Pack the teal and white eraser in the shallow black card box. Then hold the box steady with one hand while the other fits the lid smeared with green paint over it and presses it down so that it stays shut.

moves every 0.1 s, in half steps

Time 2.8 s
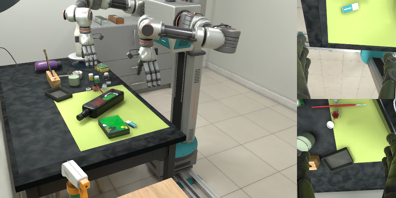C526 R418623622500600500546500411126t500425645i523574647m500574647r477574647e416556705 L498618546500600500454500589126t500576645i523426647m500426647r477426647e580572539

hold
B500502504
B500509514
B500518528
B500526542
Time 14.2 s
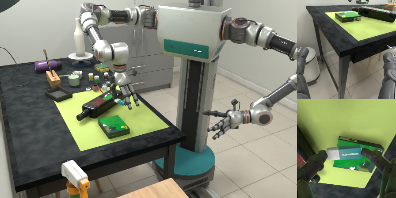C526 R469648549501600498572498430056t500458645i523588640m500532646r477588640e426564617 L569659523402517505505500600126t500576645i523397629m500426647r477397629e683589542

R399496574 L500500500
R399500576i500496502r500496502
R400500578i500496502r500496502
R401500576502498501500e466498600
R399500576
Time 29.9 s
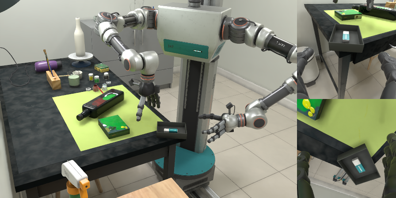C526 R497651531500600500551500586126t500424645i523574647m500574647r477574647e448570594 L563664524402517505505500600114t500567645i523397629m500435646r477398629e678594538

R383500516500550500500 L474528502
R385500516500550500500 L476526502
R389500516500548500500 L478520501
R407500513500542500500e464490539 L489512501
R429502510502534501500e476494528
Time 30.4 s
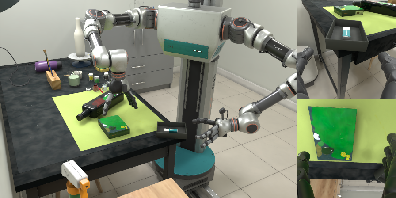C526 R467651535500600499584500555126t500424645i523574647m500574647r477574647e433569608 L557670524402518505505500600114t500567645i523397629m500435646r477397629e673599535

R458510507502520501500
R480520502 L500500500
R492516499
R498506499
hold
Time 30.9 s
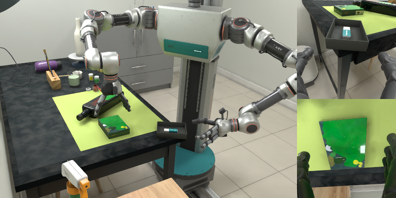C526 R460654536500600500588500547126t500424645i523574647m500574647r477574647e431571610 L557671524402518505505500600114t500567645i523397629m500435646r477397629e673599535

hold
hold
R506518489t500503500i500497500m500497500r500497500 L483510501
R511536480t500506500i500495500m500495500r500495500 L465518503500502500500
R510554478 L454520504
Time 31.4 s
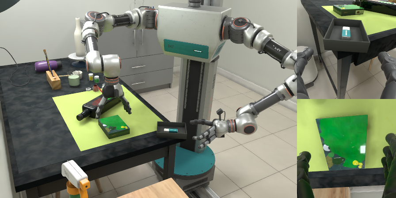C526 R462658534500600500588500547126t500427645i523571647m500571647r477571647e433574607 L554672524402517506506500600114t500567645i523397629m500435646r477397629e670601533

R508564482499500502500t500504500i500496499m500497499r500496499 L454518504
R505556491t500504500i500496500m500497500r500496500 L459512503
R501540496i500496500m500496500r500496500 L467506504
R500522500t500503500i500495500m500496500r500495500 L480502502
Rt500503500m500496500
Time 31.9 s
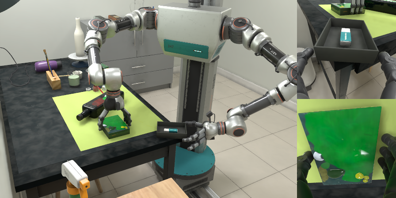C526 R463671531499600500588500547114t500433645i523565647m500565647r477565647e437582604 L544675525402518506506500600114t500567645i523397629m500435646r477397629e663607531

Ri500496500m500496500r500496500
Rt500503500i500496500m500496500r500496500
Rt500503500i500496500m500496500r500496500
Rt500503500i500496500m500496500r500496500
Rt500503500i500496500m500496500r500496500
